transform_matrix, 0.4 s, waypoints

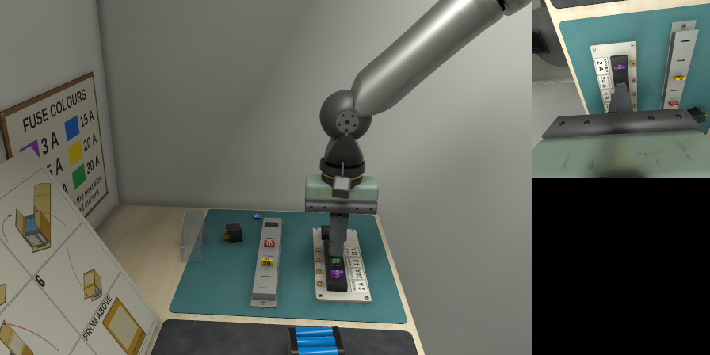R 530 -131 55, 0 0 -100, 100 0 0, 0. Camera 603 585 464, 6 -93 -37, -100 -7 1
matrix: 0.001 1.000 -0.004 0.530 1.000 -0.001 0.003 -0.131 0.003 -0.004 -1.000 0.055; gripper: 0.000

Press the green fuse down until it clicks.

matrix: -0.003 1.000 -0.004 0.530 1.000 0.003 -0.001 -0.130 -0.001 -0.004 -1.000 0.049
